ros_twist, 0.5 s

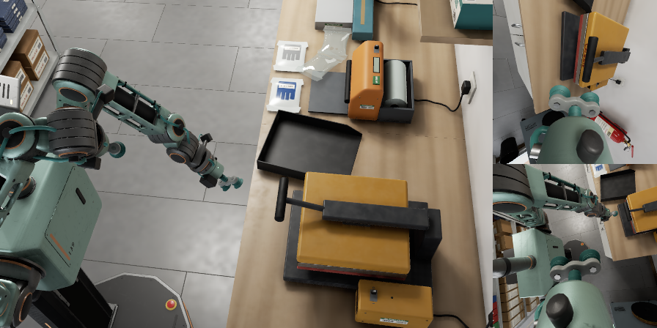R 325 -18 730, -11 49 -87, 99 3 -11, 40. L 507 192 315, 63 -4 -77, 76 -15 63, 40. Camera 735 -581 1518, -14 57 -81, 99 15 -6

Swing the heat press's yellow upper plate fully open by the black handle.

right_twist: {linear: {x: 0.000, y: 0.000, z: 0.000}, angular: {x: 0.00, y: 0.00, z: 0.00}}
right_gripper: {position: 0.040}
left_twist: {linear: {x: 0.079, y: -0.033, z: -0.161}, angular: {x: -0.10, y: 0.01, z: 0.20}}
left_gripper: {position: 0.040}
